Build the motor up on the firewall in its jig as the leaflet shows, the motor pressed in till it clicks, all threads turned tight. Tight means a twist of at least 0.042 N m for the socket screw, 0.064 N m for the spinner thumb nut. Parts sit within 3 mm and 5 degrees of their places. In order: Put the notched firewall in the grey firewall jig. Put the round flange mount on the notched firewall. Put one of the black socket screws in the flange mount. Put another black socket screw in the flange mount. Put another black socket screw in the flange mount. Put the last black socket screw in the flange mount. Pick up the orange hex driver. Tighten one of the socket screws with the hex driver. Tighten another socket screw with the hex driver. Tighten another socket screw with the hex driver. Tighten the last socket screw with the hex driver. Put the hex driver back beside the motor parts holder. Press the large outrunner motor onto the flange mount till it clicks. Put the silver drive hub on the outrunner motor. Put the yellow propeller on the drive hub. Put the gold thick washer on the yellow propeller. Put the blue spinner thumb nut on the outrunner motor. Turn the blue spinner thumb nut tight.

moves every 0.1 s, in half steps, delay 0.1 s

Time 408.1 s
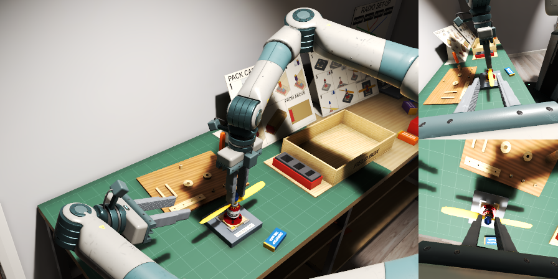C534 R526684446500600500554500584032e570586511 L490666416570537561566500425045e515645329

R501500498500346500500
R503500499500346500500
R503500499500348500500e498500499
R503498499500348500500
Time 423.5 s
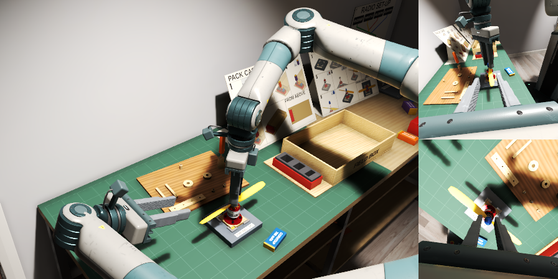C534 R526684446500600500507500600032e570586511 L490665416570537561566500425045e515645329

R503498499500346500500e498498499
R503500499500346500500
R503498499500348500500e496500495
R503498499500348500500
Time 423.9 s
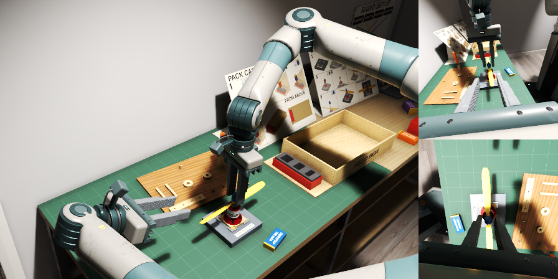C534 R526684446500600501432500574032e570586511 L490666416570537561566500425045e515645329

R501498498500348500500e496496495
R503498499500348500500
R501498498500348500500
R503498499500348500500
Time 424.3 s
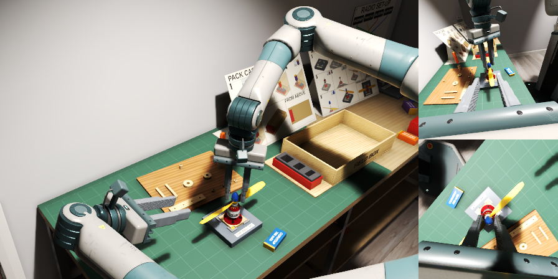C534 R526684446500600500400500503032e570585511 L490665416570537561566500425045e515645329

R503498499500348500500e496500495
R503498499500346500500
R503498499500346500500
R501498498500346500500
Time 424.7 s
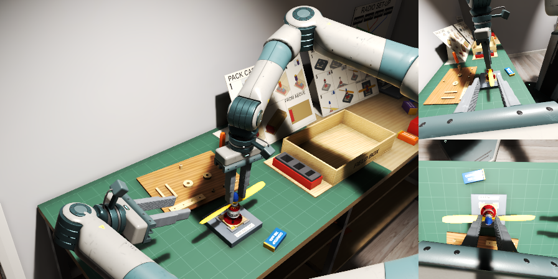C534 R526684446499600500429500429032e570585511 L490665416570537561566500425045e515645329

R500498500500348500500e496498495
R502498501500348500500
R502498501500348500500
R503498499500354500500
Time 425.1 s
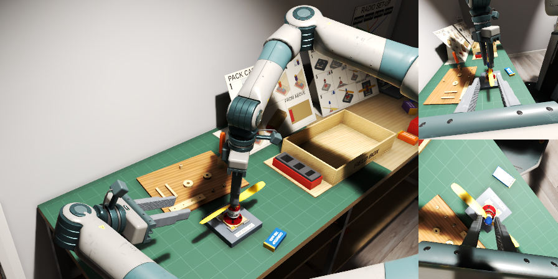C534 R526684446500600500502500400032e570584511 L490665416570537561566500425045e515645329

R501498498500392500500
R501498498502436501500
hold
hold
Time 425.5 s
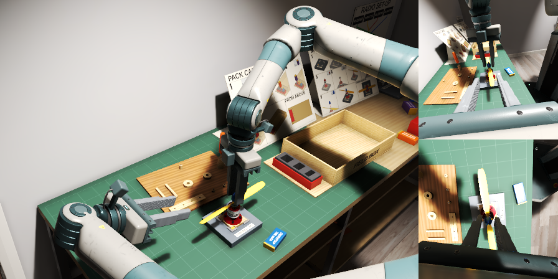C534 R526684446500600500546500411032e570585511 L490665416570537561566500425045e515645329

R503498499
hold
R503498499500500500468
hold
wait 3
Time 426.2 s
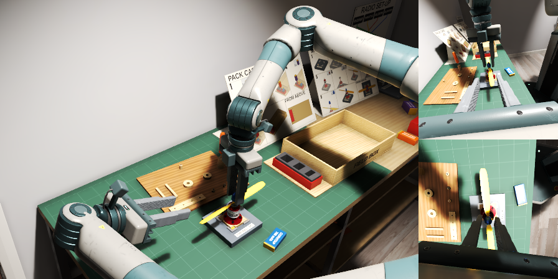C534 R526684446500600500547500412026e570585511 L490665416570537561566500425045e515645329

hold
hold
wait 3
R503500499500508500500
R503500499500544500500e496498495
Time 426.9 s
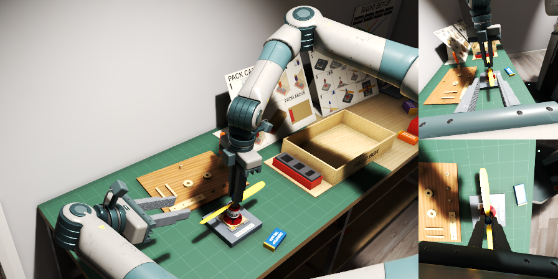C534 R526684446500600500546500411018e570585511 L490665416570537561566500425045e515645329

R503500499500588500500
R503500499500624500500
R503500499500642500500
R502500501500650500500e498504499
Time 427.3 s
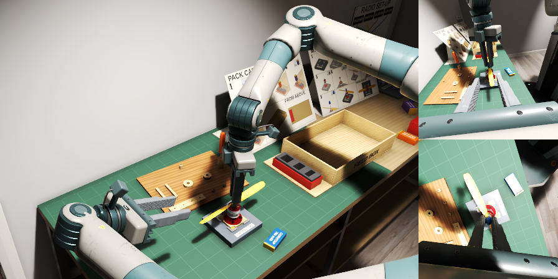C534 R526684446500600500486500401018e570585511 L490665416570537561566500425045e515645329

R502500501500652500500
R502500501500652500500
R503500499500652500500e498502499
R502500501500652500500
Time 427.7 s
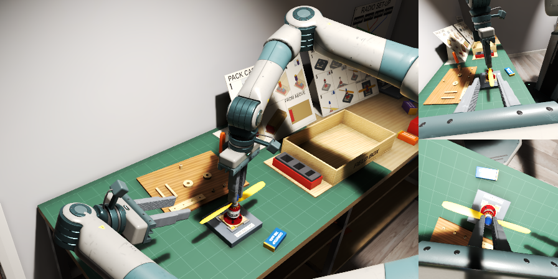C534 R526684446500600500426500433018e570585511 L490665416570537561566500425045e515645329

R503500499500654500500
R503500499500654500500
R503500499500654500500e498504499
R503500499500652500500
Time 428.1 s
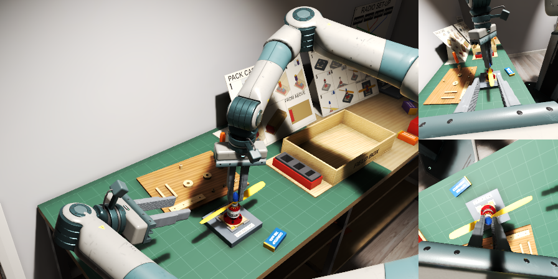C534 R526684446500600500402500518018e570585511 L490665416570537561566500425045e515645329

R503500499500652500500
R503500499500652500500e498502499
R503500499500652500500
R503500499500652500500
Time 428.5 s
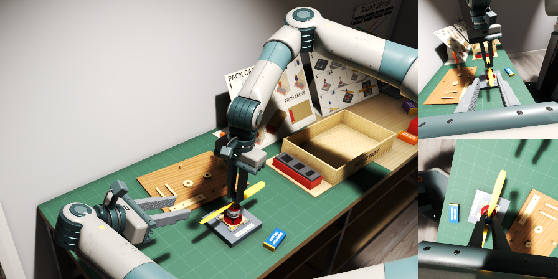C534 R526684446500600500436500577018e570585511 L490665416570537561566500425045e515645329

R503500499500652500500
R503500499500654500500e497504498
R503500499500654500500
R503500499500654500500
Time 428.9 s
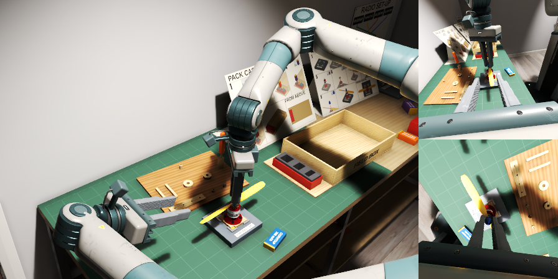C534 R526684446500600500512500599018e570586511 L490665416570537561566500425045e515645329

R503500499500652500500
R503500499500652500500e498506499
R503500499500652500500
R503500499500652500500
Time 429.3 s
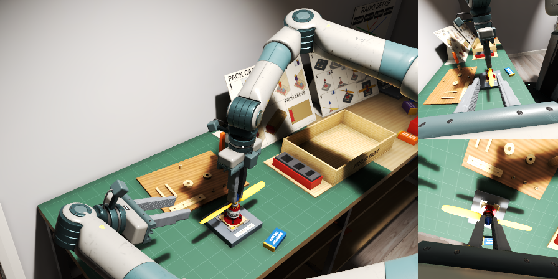C534 R526684446500600500579500561018e570586512 L490666416570537561566500425045e515645329

R503500499500646500500e498508499
R503500499500608500500
R503500499500566500500
hold
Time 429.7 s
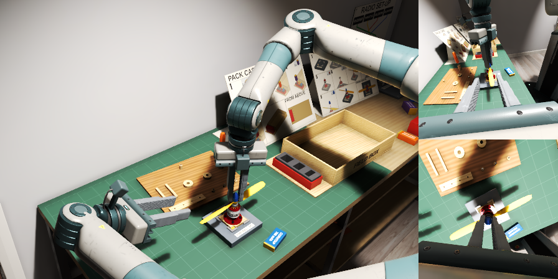C534 R526684446500600500600500499018e571587512 L490665416570537561566500425045e515645329

hold
hold
hold
R503500499500498500514
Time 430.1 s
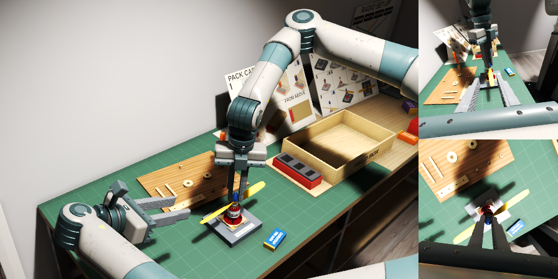C534 R526684446500600500600500496018e571587512 L490665416570537561566500425045e515645329

hold
hold
hold
R500496500500492500500
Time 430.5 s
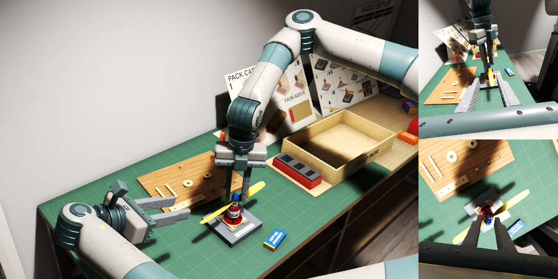C534 R526684446500600500600500497032e571587512 L490665416570537561566500425045e515645329

R500496500500456500500
R500498500500412500500e496496495
R503498499500376500500
R503498499500356500500
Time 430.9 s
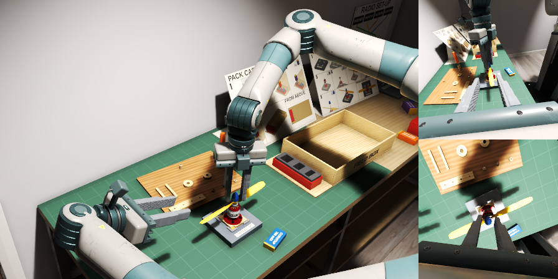C534 R526684446500600500595500531032e570587511 L490666416570537561566500425045e515645329

R503498499500350500500
R501498498500348500500e498498499
R503498499500348500500
R501498498500348500500
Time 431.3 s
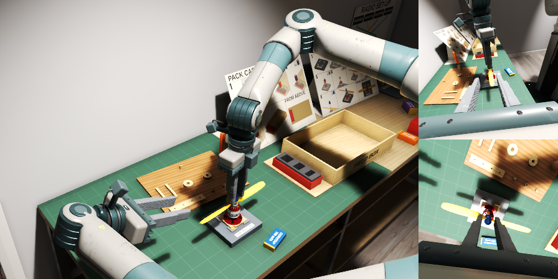C534 R526684446500600500545500589032e570586511 L490665416570537561566500425045e515645329

R503498499500348500500e496498495
R501498498500348500500
R503498499500348500500
R503498499500346500500e498502499
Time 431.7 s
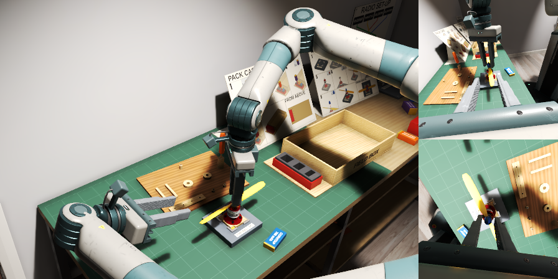C534 R526684446500600501467499594032e570586511 L490665416570537561566500425045e515645329

R503498499498346499500
R503498499498348499500e500496500
R501500498498348499500
R501500498500348500500
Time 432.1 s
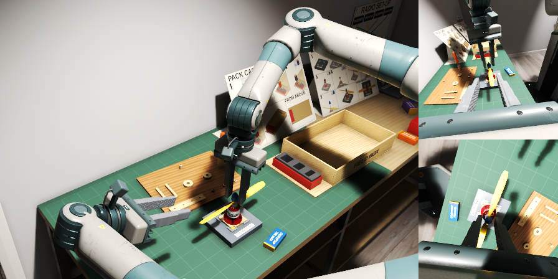C534 R526684446500600500409500542032e570585511 L490666416570537561566500425045e515645329

R501498498500348500500e498500499
R503498499500348500500
R503498499500346500500e498500499
R503498499500346500500
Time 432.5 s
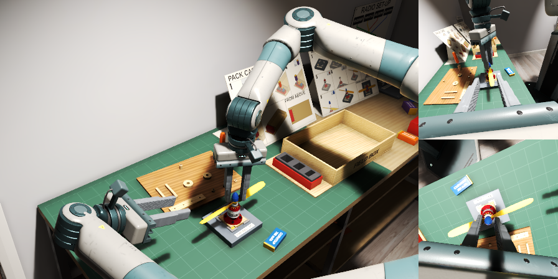C534 R526684446500600500407500463032e570585511 L490665416570537561566500425045e515645329

R503498499500346500500e496496495
R503498499500348500500
R503498499500348500500
R501498498500348500500
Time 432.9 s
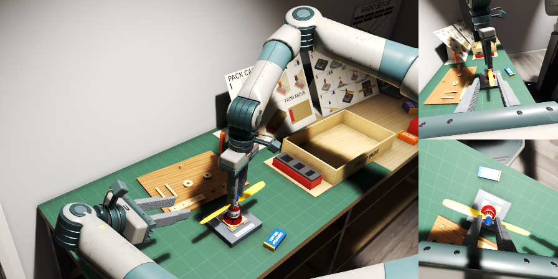C534 R526684446500600500472500404032e570585511 L490665416570537561566500425045e515645329

R500498500500348500500e498500499
R500498500500354500500
R503498499500392500500
R503498499500436500500
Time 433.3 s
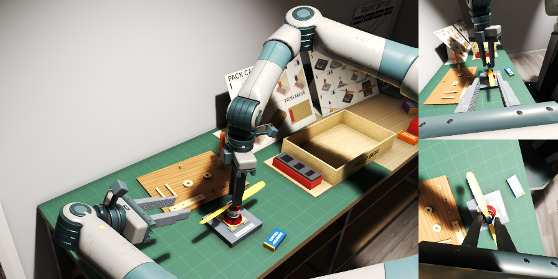C534 R526684446500600500536500407032e570585511 L490665416570537561566500425045e515645329

hold
hold
hold
R501498498500500500493
